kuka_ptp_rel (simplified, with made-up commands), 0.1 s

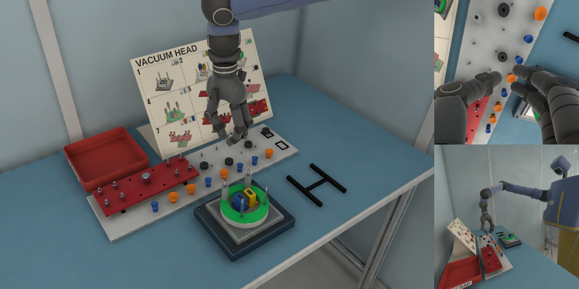R joints 111 24 -120 90 -72 23 -51, 825 -141 128, -8 -2 -100, -91 -41 8, 14, tips 0 -19 177, 15 18 178, -15 18 178. Torso joints 662. Base. Camera 101 261 755, 70 -35 -63, -45 -89 0

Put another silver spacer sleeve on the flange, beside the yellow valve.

PTP_REL {A1 -1.06, A2 -0.47, A3 -0.63, A4 -3.44, A5 0.06, A6 0.17, A7 -0.63}
GRIP(14.3)
